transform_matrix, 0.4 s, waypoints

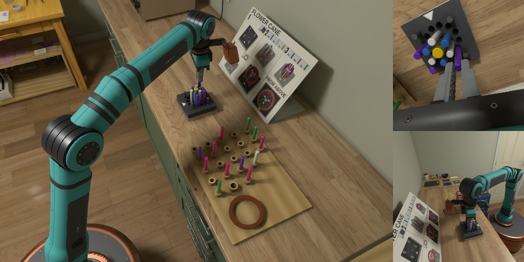R 668 489 133, 0 0 -100, 0 100 0, 11. Camera 444 -363 861, 15 62 -77, 97 -24 0
matrix: -1.000 -0.001 -0.001 0.668 -0.001 1.000 0.002 0.489 0.001 0.002 -1.000 0.133; gripper: 0.011

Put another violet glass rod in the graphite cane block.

matrix: -1.000 0.000 0.000 0.667 0.000 1.000 -0.001 0.488 0.000 -0.001 -1.000 0.116; gripper: 0.000
